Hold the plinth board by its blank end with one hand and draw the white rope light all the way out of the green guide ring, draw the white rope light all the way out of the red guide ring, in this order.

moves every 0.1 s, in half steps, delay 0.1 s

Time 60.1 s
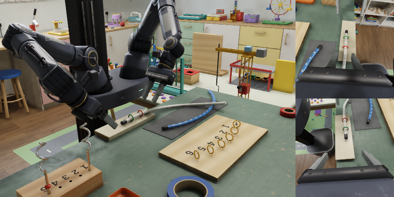C522 R463605467542578547574500433110e391538499 L501601505455574450426500567042e521511597

hold
hold
hold
R504514508 L493516500
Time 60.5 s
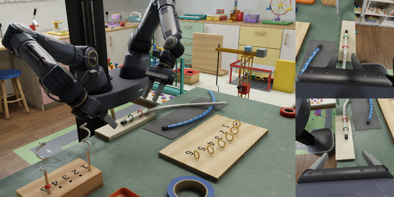C522 R463605468542578547574500433110e390538499 L501600505455574450426500567042e521510598

R510532514 L487534498
R511542515 L486544495
R511542513 L489542492
R507536510 L493534493498498499500
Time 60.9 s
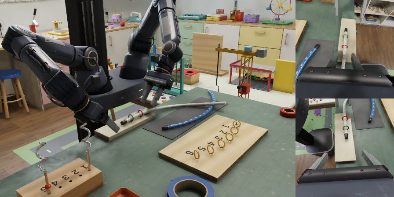C522 R465611470542578547574500433110e390542498 L499607504455574451426500567042e522515593

R506528509 L493526495
hold
R500502503 L499504502
hold
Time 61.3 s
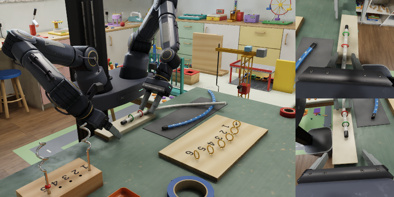C522 R466616471542578547574500433110e390543497 L498612503456574450425501567042e523517592

hold
R499498502498500499460 L500498503500500500460
R499498502498500499460 L500498503500500500460
R500498503500500500460 L500498503500500500460
R500498503
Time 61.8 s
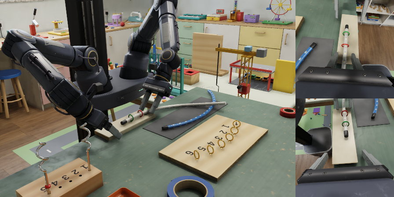C522 R465616471542578546574500433110e390543497 L498612503456574450425500566042e523517592

L499498502500500500461
R499498502500500500460
R500498503500500500460
R500498503500500500490
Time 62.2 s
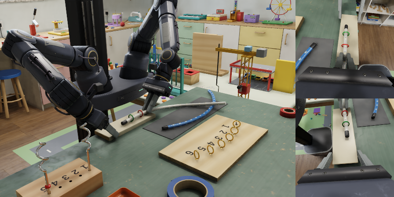C522 R465616471542578547574500433080e390543497 L498612503456574450425500567012e522517592

R500498503500500500490 L500498503499500502500
R500498503500500500490 L500494503495502504500
L500494503494502505500
hold
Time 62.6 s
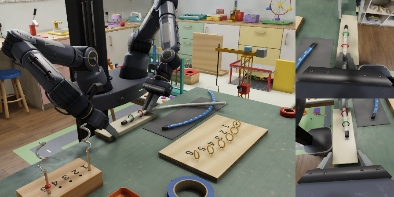C522 R465616471542578547574500433079e390543497 L498612503455573449426500567012e524517592

hold
hold
hold
L509498511
L519498521
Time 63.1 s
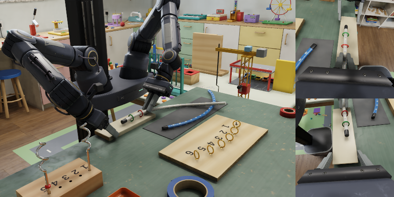C522 R466616471542578547575500433079e390543497 L498612503453572448426500567012e525518592

L528498533
L533498540
L537490541505500496500
L539484542509502491500
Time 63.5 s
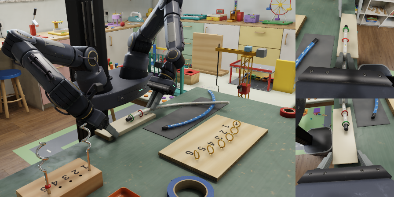C522 R466616471542578547575500433079e390543497 L503612508454572448426500567012e529516597

L537484541509502491500
L536490543506500495500
L536496543
L537498541
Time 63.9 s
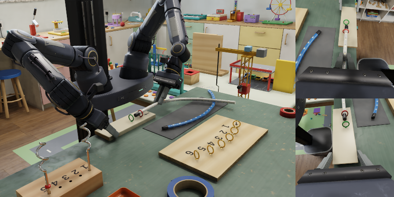C522 R466616471542578547575500433079e390543497 L512609518457577453426500567012e529510604

L542500545
L544502549
L544508551
L541514546
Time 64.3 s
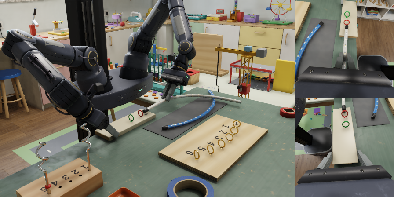C522 R466616471542578547575500433079e390544497 L520609527457577453426500567012e534509611

L530520537
L522526528
L513526517
L509522509
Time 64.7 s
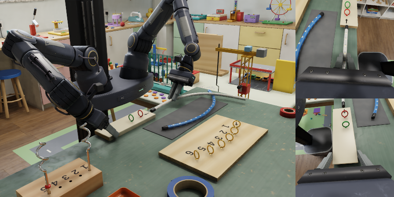C522 R466616471542578547575500433079e390544497 L526614534457577453426500567012e538512613

L504512505
hold
hold
hold
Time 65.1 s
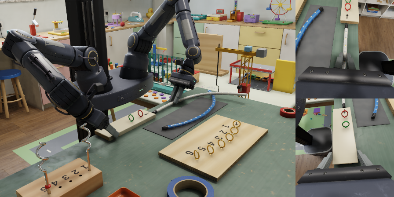C522 R466616471542578547575500433079e390544497 L527617534457577453426500567012e539512612

R499498502500500500531 L499498502500500500538
hold
hold
hold
hold
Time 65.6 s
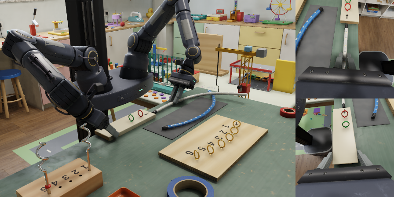C522 R466616471542578547575500433082e390544497 L527617534457577453426500567021e539512612

hold
hold
hold
R497486500 L503488507
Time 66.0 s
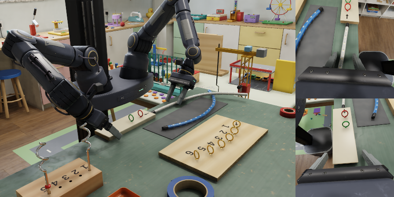C522 R465616471542578547575500433110e390544497 L527617534457577453426500567050e539512612

R493466495 L507468510
R490444490 L511444515
R485426487 L514428518
R482416484 L518418520
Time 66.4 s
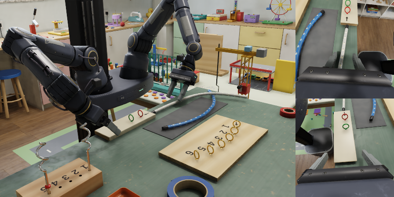C522 R464610469542578547574500433110e390541498 L528611536457577453426500567050e537509615

R480410483 L519412521
R483418486 L517418522
R487430488 L514432518
R490448490 L511450513
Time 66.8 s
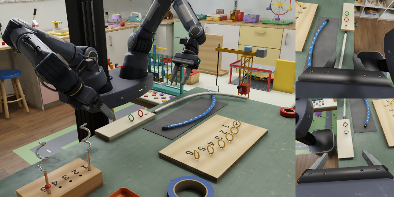C522 R460592465542578547574500433110e391533501 L532592540457577453426500567050e529501626

L506476509
hold
R500498503
hold
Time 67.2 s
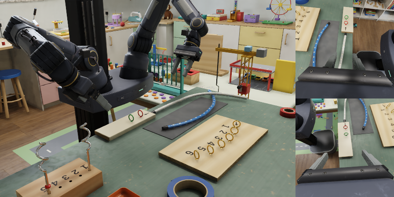C522 R459587464542578547575500433110e392533502 L533588541457577453426500567050e529500628

hold
hold
hold
hold
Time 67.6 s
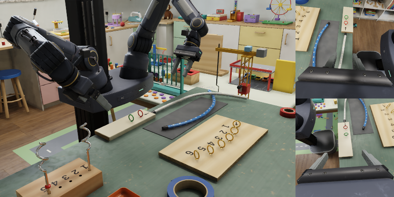C522 R459587464542578547575500433110e392533502 L533588541457577453426500567050e529500628

hold
hold
hold
hold
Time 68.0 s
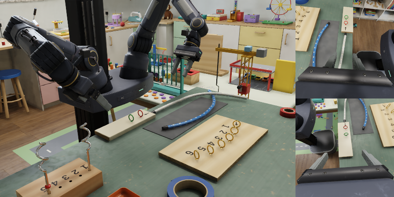C522 R459587464542578547575500433110e392533502 L533588541457577453426500567050e529500628

done
